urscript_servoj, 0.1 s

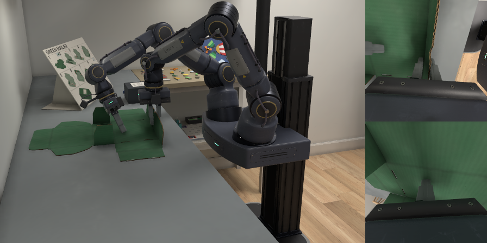R joints -20 60 -9 58 12 82 14, 530 9 17, -34 32 -89, -5 -95 -32, 0. L joints -15 34 19 102 -32 62 -42, 412 34 44, 0 0 -100, -100 8 0, 14. Torso joints 385. Base. Camera 729 1421 530, -28 -90 -33, -95 30 -2
servoj([-0.3522, 1.0402, -0.1495, 1.0191, 0.2114, 1.4303, 0.2425]) # right
rq_move(255) # right
servoj([-0.2702, 0.5947, 0.3386, 1.7755, -0.5559, 1.0750, -0.7364]) # left
rq_move(223) # left
set_torso([0.385])
set_base([0.000, 0.000, 0.0000])

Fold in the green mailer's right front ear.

servoj([-0.3510, 1.0584, -0.1510, 1.0340, 0.2081, 1.4188, 0.2426]) # right
rq_move(252) # right
servoj([-0.2682, 0.5961, 0.3395, 1.7706, -0.5529, 1.0785, -0.7405]) # left
rq_move(230) # left
set_torso([0.384])
set_base([0.000, 0.000, 0.0001])
